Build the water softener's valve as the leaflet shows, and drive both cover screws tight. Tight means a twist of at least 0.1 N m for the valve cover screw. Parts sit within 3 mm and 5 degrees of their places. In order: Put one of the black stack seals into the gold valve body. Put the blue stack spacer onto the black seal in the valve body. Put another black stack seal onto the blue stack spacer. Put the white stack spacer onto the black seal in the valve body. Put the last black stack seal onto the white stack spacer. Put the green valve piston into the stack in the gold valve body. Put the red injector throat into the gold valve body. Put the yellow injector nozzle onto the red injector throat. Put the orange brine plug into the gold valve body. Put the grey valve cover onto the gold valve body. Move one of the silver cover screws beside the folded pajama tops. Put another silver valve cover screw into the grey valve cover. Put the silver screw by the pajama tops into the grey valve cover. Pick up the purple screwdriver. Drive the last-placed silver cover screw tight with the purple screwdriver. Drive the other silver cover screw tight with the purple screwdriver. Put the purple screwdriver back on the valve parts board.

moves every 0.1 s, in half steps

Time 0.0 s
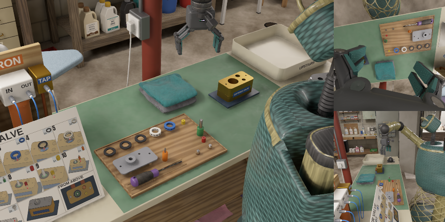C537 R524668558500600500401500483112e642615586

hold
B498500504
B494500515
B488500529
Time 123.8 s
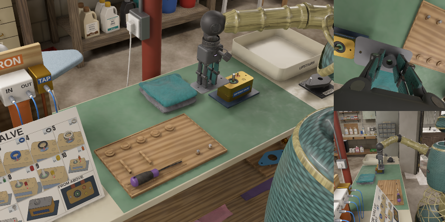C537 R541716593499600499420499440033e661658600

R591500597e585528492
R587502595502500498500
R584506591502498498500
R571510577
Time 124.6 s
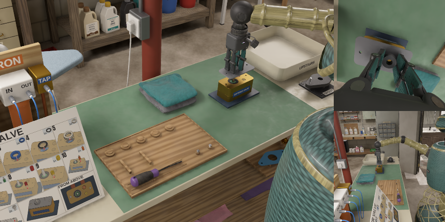C537 R569721624499600500421499439033e686667597

R502510502
hold
hold
hold
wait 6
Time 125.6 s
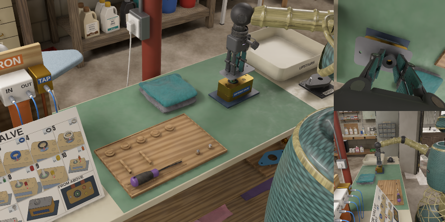C537 R569723624499600500421500439033e686667597

R498498498
hold
R498498498
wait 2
R500502498
R500508498
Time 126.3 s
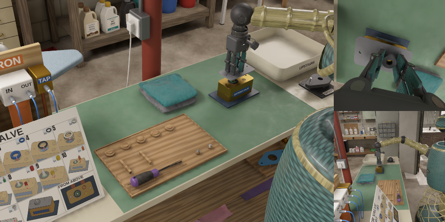C537 R569723624499600500421500439033e686667597

R500516498
R500522498
R498528498
R498528500
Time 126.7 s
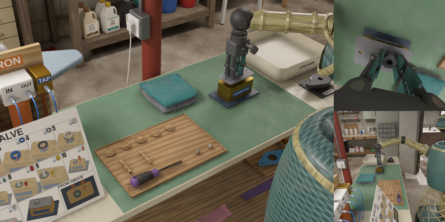C537 R569728624500600500421500439033e686669597

R500526500
R500520498e500512502
R500514498e500512502
R500508498
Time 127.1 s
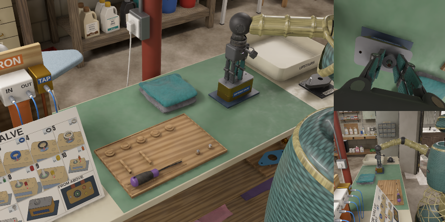C537 R569733624500600500421500439033e686671597

hold
hold
R498502500500500498511
hold
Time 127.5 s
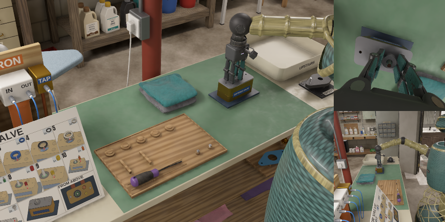C537 R569733624500600500421500439043e686671598

hold
R500498498
R500494498
R500490498
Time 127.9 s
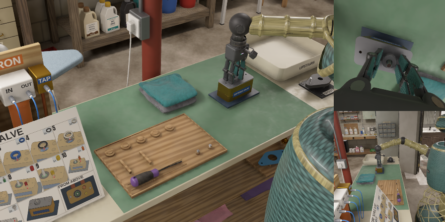C537 R569732624500600500421500439044e686671598

R498478498
R498460498
R493442489500500500496
R486428477
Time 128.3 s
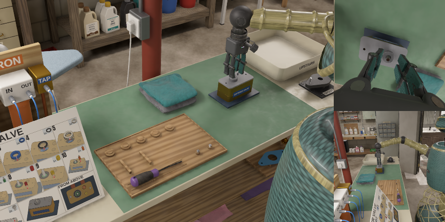C537 R568723623500600500421500439040e686668597

R476432453
R465448430
R455468407e469482505
R448484394
